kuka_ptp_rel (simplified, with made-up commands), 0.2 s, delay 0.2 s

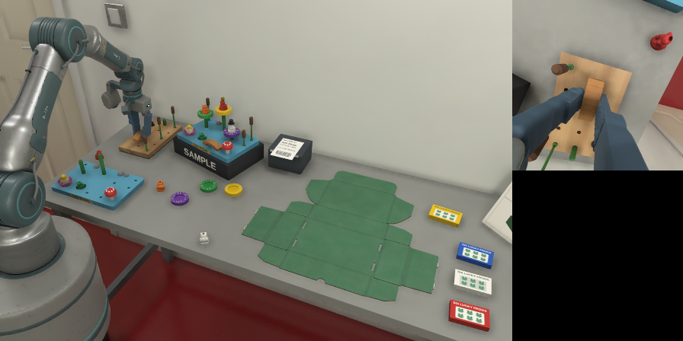R joints -14 46 82 2 51 11, 654 164 57, 0 3 -100, -2 100 3, 23. Torso joints 134. Base. Camera -438 -874 901, 73 37 -57, 45 -89 -1

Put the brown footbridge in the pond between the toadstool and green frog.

PTP_REL {A1 0.03, A2 -0.06, A3 0.03, A4 0.00, A5 0.02, A6 -0.02}
GRIP(0.0)
